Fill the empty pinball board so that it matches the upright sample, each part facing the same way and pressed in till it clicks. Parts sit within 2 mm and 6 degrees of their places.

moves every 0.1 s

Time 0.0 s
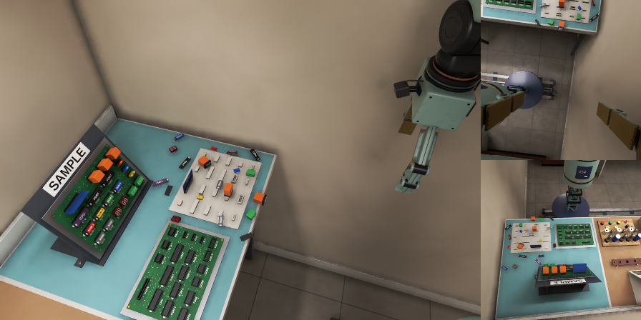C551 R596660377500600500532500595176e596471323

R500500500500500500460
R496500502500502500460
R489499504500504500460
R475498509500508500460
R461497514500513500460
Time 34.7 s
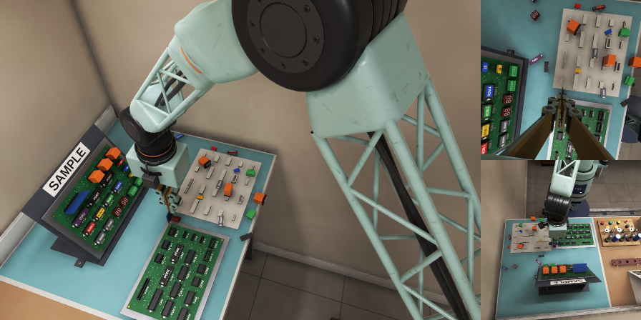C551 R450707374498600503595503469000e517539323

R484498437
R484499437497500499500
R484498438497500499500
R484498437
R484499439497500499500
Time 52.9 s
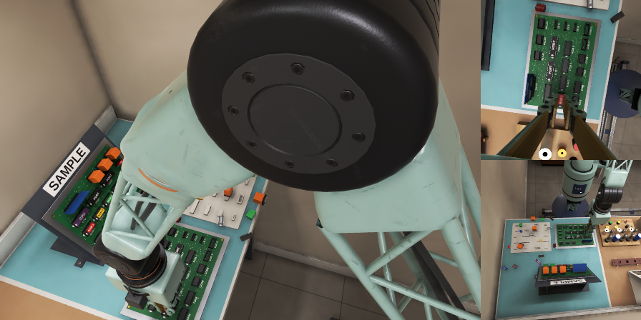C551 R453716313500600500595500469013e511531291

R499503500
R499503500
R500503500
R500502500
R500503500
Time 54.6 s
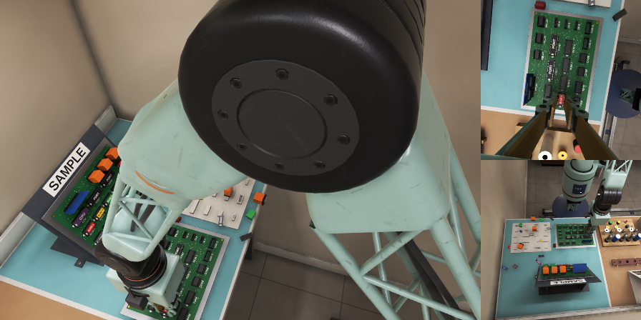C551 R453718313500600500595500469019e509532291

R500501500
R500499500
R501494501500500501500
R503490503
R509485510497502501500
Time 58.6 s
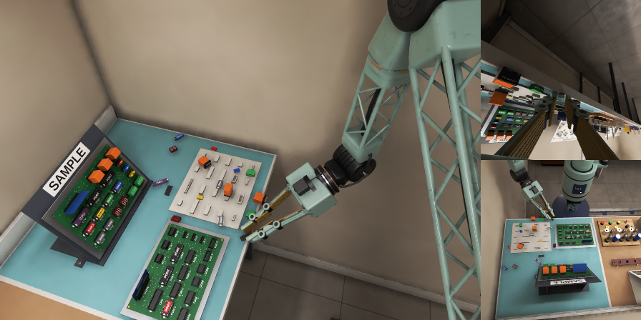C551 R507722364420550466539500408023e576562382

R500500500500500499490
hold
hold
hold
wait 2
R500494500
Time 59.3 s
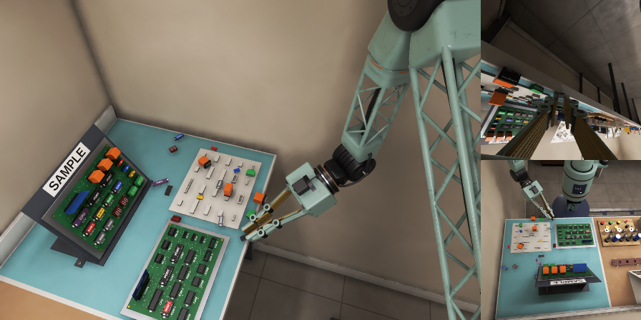C551 R507722364421550466539500408015e576562382

R499486500501499501500
R494477498506496502500
R488474497511491503500
R480479494517485505500
R475489493522480508500
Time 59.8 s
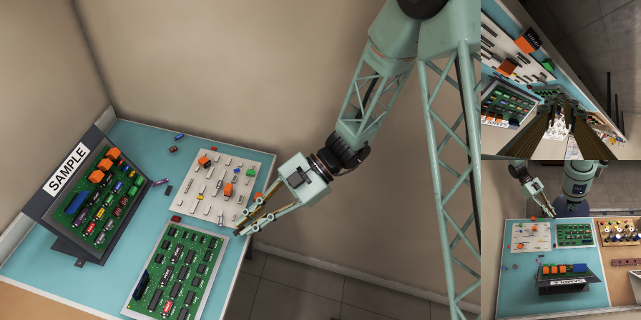C551 R501711362424553463554521418015e572551371

R471496491524477510500
R470498491525475511500
R469499491525475511500
R469500491524475512500
R470500491524474513500
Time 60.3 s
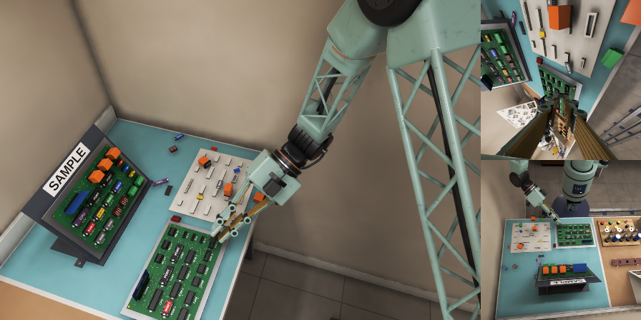C551 R484710358433559454574561471015e556548363

R470500491523474513500
R470498490522474513500
R469499491522474514500
R469499491521473515500
R470500491520473515500
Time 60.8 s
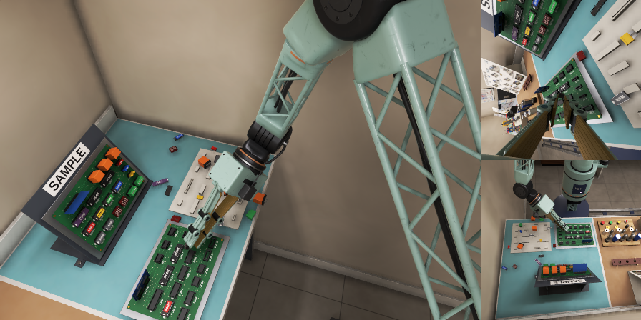C551 R467710353444564447553577536015e541548356

R469500491519473516500
R469499491518473516500
R470500491517472517500
R470499490516472517500
R469499491515472518500
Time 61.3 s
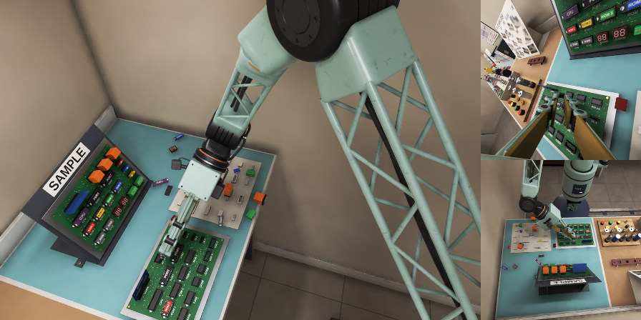C551 R450710348455567441499565576015e527551350

R469499491515471518500
R469501491514471518500
R469500490513471518500
R470499491512471519500
R469500490511471520500
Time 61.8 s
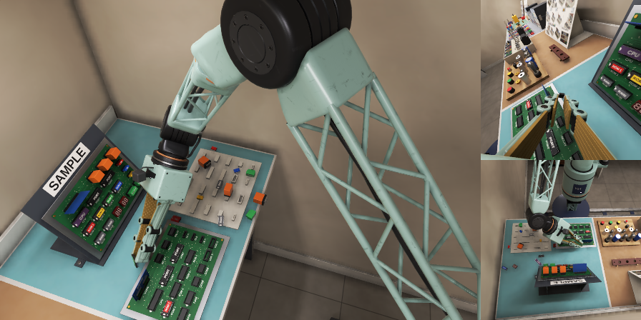C551 R434709344468570436437534570015e513556345

R469506490510471520500
R470512491509472520500
R474520492507476517500
R480524494504481514500
R487521496502489509500
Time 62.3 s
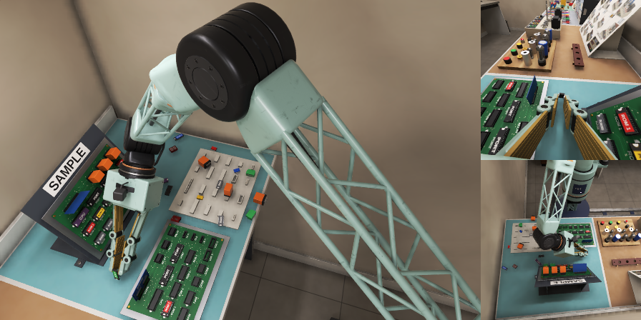C551 R420718339478571433406503534015e498569344

R494514499501496505500
R499506499501499503500
R500504500
hold
hold
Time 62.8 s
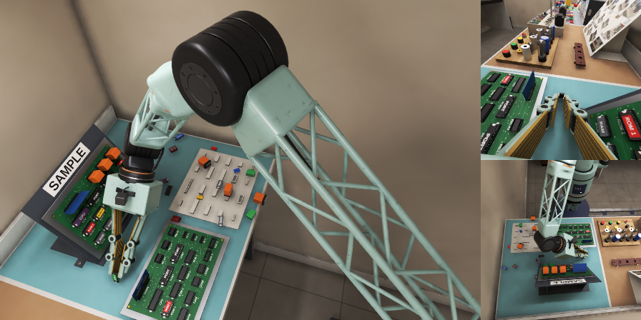C551 R419721339477570433405499531015e496572345

R500501502505501498500
R501501504510501497500
R501501504515501495500
R502502505519500493500
R502502504523500492500
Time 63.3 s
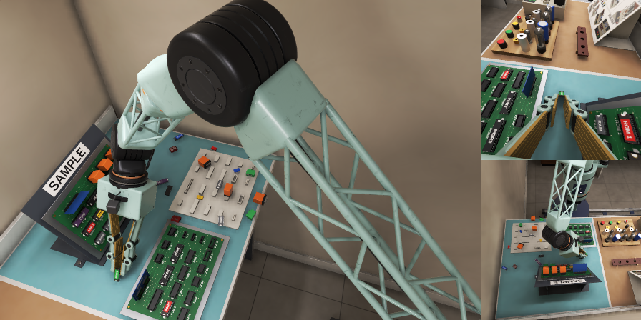C551 R420721341483585450405499532016e497563336

R502502504525500491500
R501502502526500491500
R500503501525500491500
R499502499522499492500
R499502499519499494500
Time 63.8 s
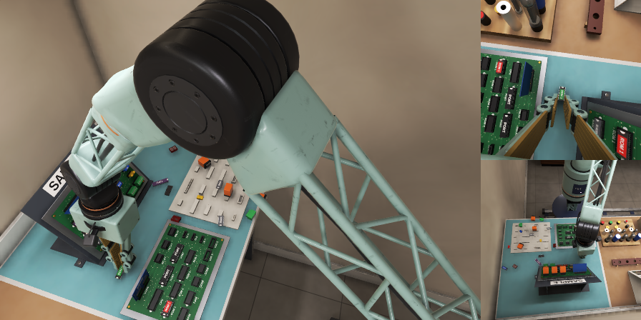C551 R420722342496599489405500532016e494552315

R499502499513500496500
R499502499508501497500
R500502500505500498500
R500501499502500499500
hold
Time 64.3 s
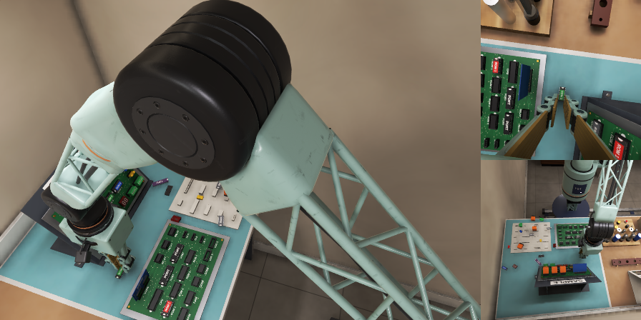C551 R420722342500600500405500532015e492550307

hold
hold
R500501500501500500506
hold
hold
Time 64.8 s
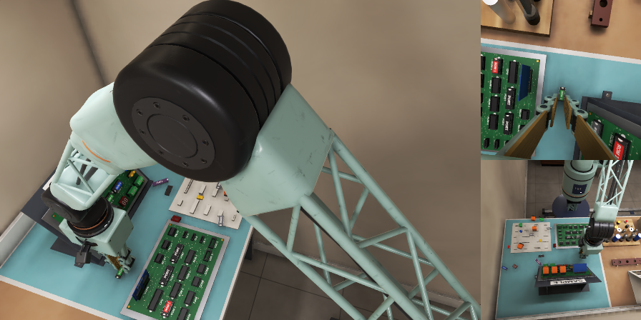C551 R420723342499600501405499532021e492550307

hold
hold
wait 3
R498499495
R497498491499499500500
R497498489
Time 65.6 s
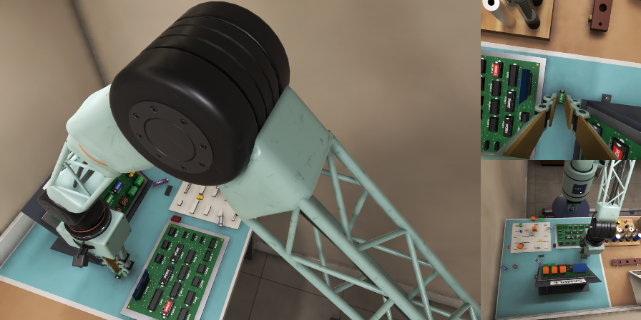C551 R419722339500600500405500531021e492550306

R497499492
R498499495
hold
hold
R500500500499500500489
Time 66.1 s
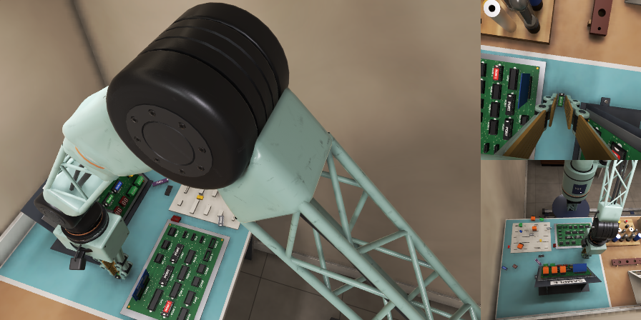C551 R418722338500600500405500531021e491550305

hold
hold
hold
hold
hold
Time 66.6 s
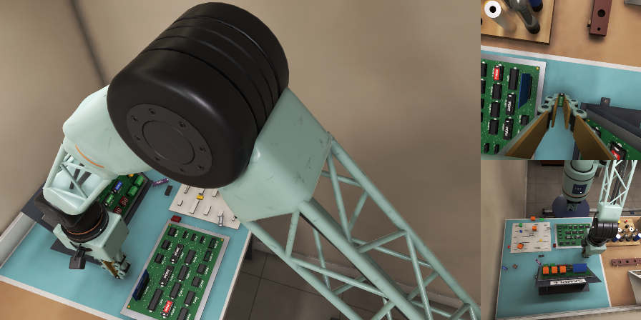C551 R418722338500600500405500531013e491550305

hold
R500501500
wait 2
R500494500
R501484500500500500504
R505469500
R511460499
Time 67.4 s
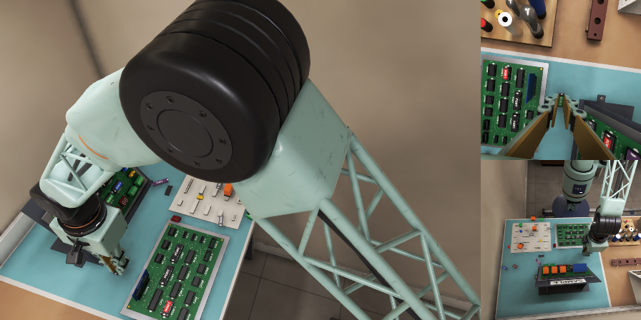C551 R420712338499600500405499531013e495546303

R526461499
R541471499
R554485498
R562496498
R561508498
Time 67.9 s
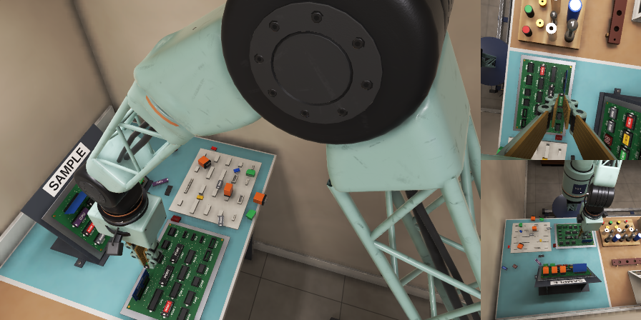C551 R446702336497600500405497531013e515530299

R555518499500500497500
R539527499
R523530499
R509525499
R503517500
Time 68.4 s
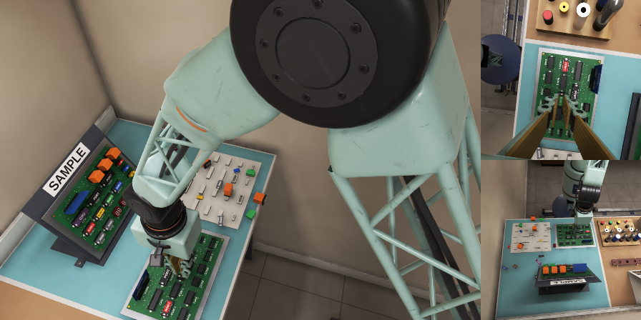C551 R461715335500600500405500531013e517531303

R500507500
hold
hold
hold
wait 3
R500502500
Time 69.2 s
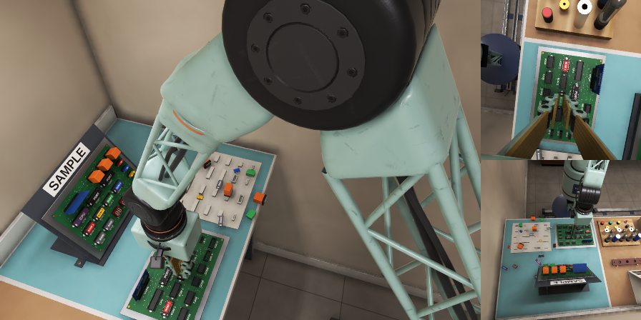C551 R461716335500600500405500531013e515532304

R500503501
R500504501
R500503500
hold
R500502500
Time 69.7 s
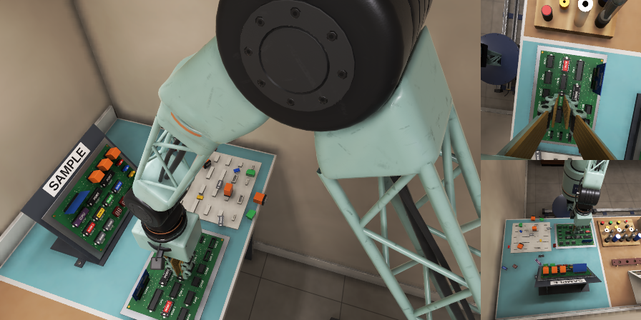C551 R461717336500600500405500531013e514532305

R500504500
R500505500
R500507500
R500508500
R500510500
R500511500
R500511500
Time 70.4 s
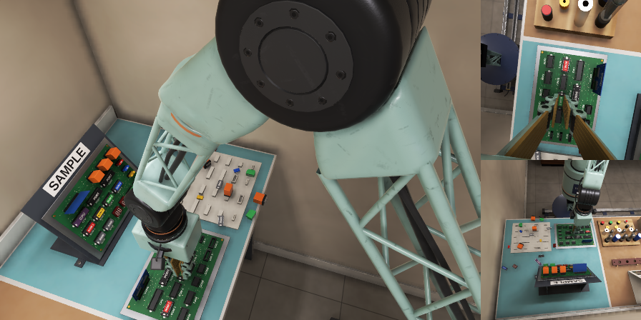C551 R460718335500600500405500531013e514533305

hold
hold
R500506500
R500502500500500500510
R500501500501500500506
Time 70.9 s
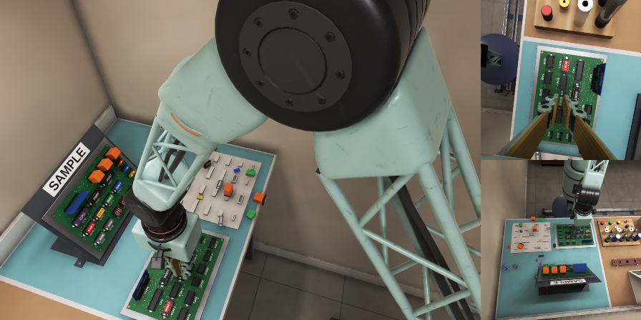C551 R460718335500600500405500531013e514533305

hold
hold
R500500501
R500495501
R499490503501499500500
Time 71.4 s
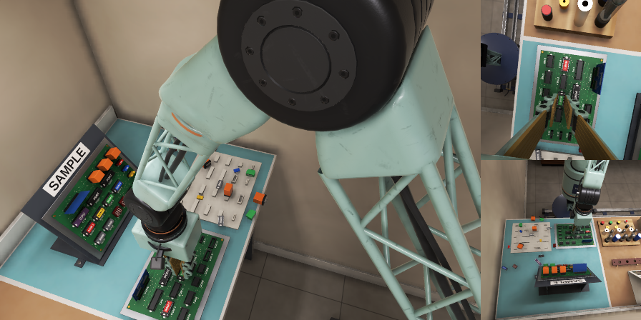C551 R460717336500600500405500531019e515532304

R496486511505499499500
R493485521510499498503
R491491528514499497500
R490497533516499496500
R488500535518499496500
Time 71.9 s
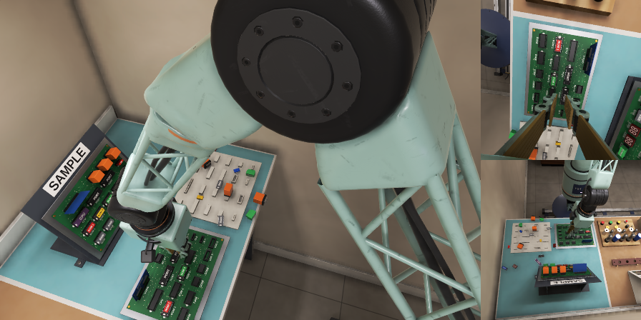C551 R456712349505598520404499529022e514532301

R487501537519498495500
R487501538520498495500
R486502541521498495500
R485502544523498495500
R483503548526498495500
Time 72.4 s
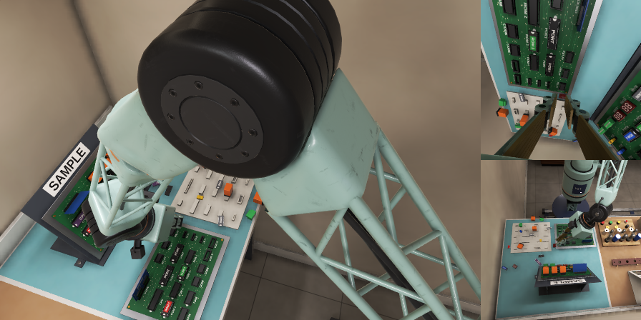C551 R450713372513584552403499526022e500541301

R483503551527498494500
R482502552527497494500
R483504549526497494500
R486505540523498495500
R490505528517498497500
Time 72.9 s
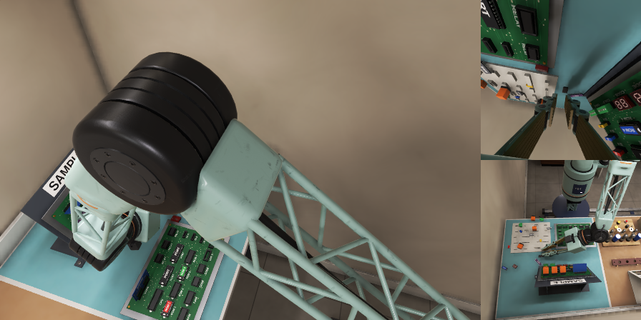C551 R442715396519557580403501523022e480562306

R495504517512498498500
R499501507
hold
hold
hold
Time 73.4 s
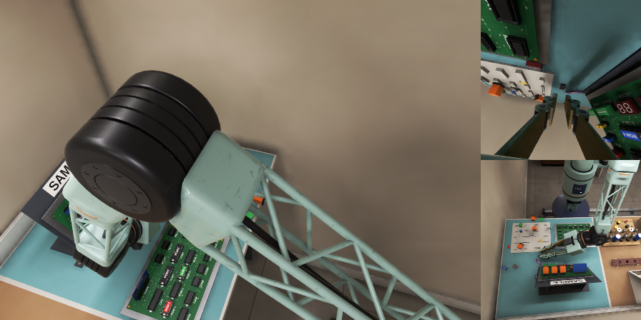C551 R441716399519550585402500521022e476568307

R500501500
hold
hold
hold
hold
R500505500
